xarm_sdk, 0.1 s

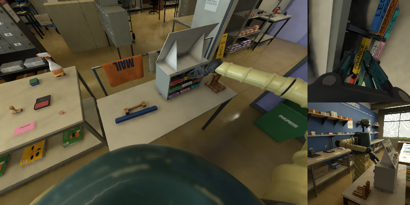R 881 -200 223, 53 40 -75, -60 -44 -66, 24. Base. Head 8 51. Camera 125 9 766, 62 9 -78, 14 -99 0
arm.set_servo_cartesian([881.1, -200.1, 223.1, -138.5, 0.2, -53.7])
arm.set_gripper_position(180)
base.move(0.0, 0.0, 0.0)
head.move(7.8, 51.4)

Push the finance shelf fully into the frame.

arm.set_servo_cartesian([866.5, -211.3, 240.8, -138.0, 0.1, -53.7])
arm.set_gripper_position(179)
base.move(0.2, 0.0, 0.1)
head.move(7.9, 51.4)
